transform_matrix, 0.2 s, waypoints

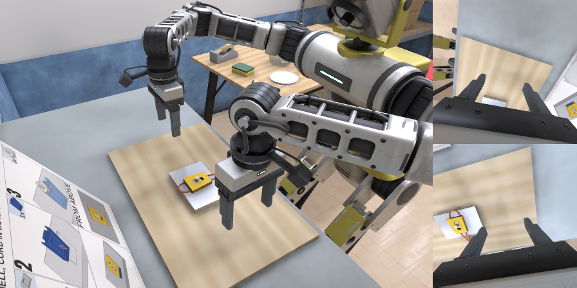R 474 -159 113, 0 1 -100, 7 -100 -1, 80. L 447 185 119, 0 0 -100, 99 15 0, 80. Base. Camera 667 510 555, -35 -72 -60, -90 44 -1
right matrix: 0.997 0.074 -0.003 0.474 0.074 -0.997 0.005 -0.159 -0.002 -0.005 -1.000 0.113; gripper: 0.080
left matrix: -0.153 0.988 0.001 0.447 0.988 0.153 0.001 0.185 0.000 0.001 -1.000 0.119; gripper: 0.080
base: 0.000 0.000 0.000

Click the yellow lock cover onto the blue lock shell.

right matrix: 0.997 0.073 -0.004 0.476 0.073 -0.997 0.001 -0.180 -0.004 -0.001 -1.000 0.118
left matrix: -0.153 0.988 0.001 0.447 0.988 0.153 0.001 0.185 0.001 0.002 -1.000 0.118
